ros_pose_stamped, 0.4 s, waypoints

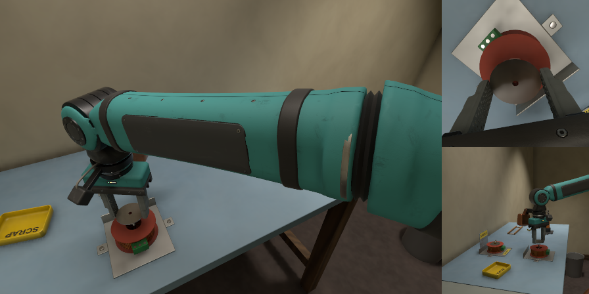R 544 275 87, 0 0 -100, 54 84 0, 57. Camera 146 277 506, 71 -40 -58, -49 -87 0
pose: {position: {x: 0.5437, y: 0.2751, z: 0.0865}, orientation: {x: 0.279, y: 0.960, z: -0.001, w: 0.001}}
gripper: {position: 0.0570}

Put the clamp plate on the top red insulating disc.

pose: {position: {x: 0.5423, y: 0.2747, z: 0.0747}, orientation: {x: 0.275, y: 0.961, z: -0.001, w: 0.001}}
gripper: {position: 0.0521}
